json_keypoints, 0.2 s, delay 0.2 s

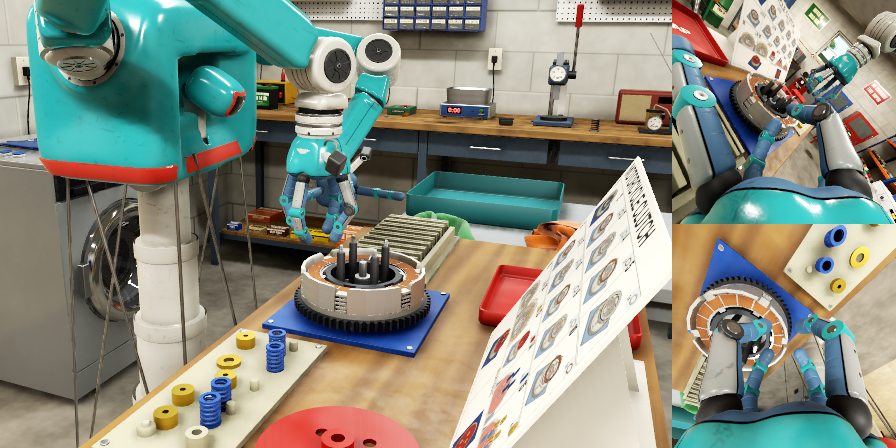R 411 -298 999, 0 0 -100, -97 23 0, 39, tips 0 -26 123, 26 0 123, 0 26 123, -26 0 123. L 388 -44 979, 52 -85 1, 0 2 100, 12, tips 0 13 123, 96 0 109, 0 -13 123, -93 0 111. Base. Camera 657 -1074 1242, -26 92 -28, 96 28 2
{"right": {"points": [411.2, -297.5, 1118.6, 439.3, -304.6, 998.5, 382.1, -290.9, 998.8], "thumb": [0.0, -26.4, 123.2], "index": [25.9, 0.0, 123.0], "middle": [0.0, 25.7, 123.3], "ring": [-26.0, 0.0, 123.2]}, "left": {"points": [325.3, 58.6, 977.4, 388.1, -43.4, 995.0, 388.0, -43.9, 962.6], "thumb": [0.0, 12.8, 122.9], "index": [96.1, 0.0, 108.6], "middle": [0.0, -12.9, 122.8], "ring": [-92.9, 0.0, 111.4]}, "base": [0.0, 0.0, 0.000]}

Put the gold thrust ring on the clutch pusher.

{"right": {"points": [368.5, -380.9, 1102.0, 394.8, -392.3, 981.8, 339.8, -371.2, 982.3], "thumb": [0.0, -26.7, 123.1], "index": [25.8, 0.0, 123.0], "middle": [0.0, 25.9, 123.3], "ring": [-26.6, 0.0, 123.2]}, "left": {"points": [325.2, 58.6, 977.4, 388.1, -43.4, 994.8, 387.9, -43.9, 962.6], "thumb": [0.0, 12.4, 123.2], "index": [95.7, 0.0, 108.9], "middle": [0.0, -12.8, 122.9], "ring": [-96.2, 0.0, 108.3]}}
